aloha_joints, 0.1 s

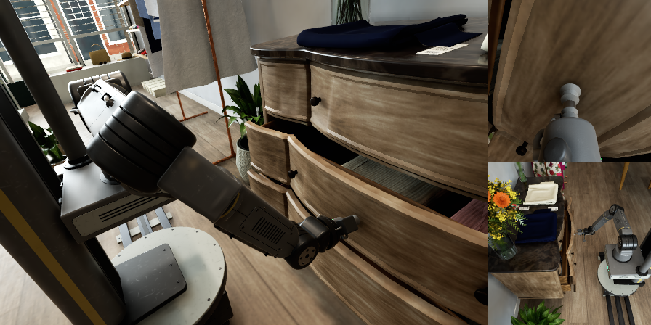R joints 90 83 34 96 93 41 -135, 463 -368 298, 96 0 -26, 18 70 69, 40. Torso joints 227. Base. Camera 51 -659 768, 38 77 -51, 85 -51 -14
[1.578, 1.448, 0.588, 1.679, 1.629, 0.721, -2.352, 1.00, 0.227, 0.000, 0.000, 0.000]

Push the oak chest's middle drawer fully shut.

[1.516, 1.471, 0.628, 1.618, 1.668, 0.678, -2.348, 1.00, 0.227, 0.000, 0.000, 0.000]
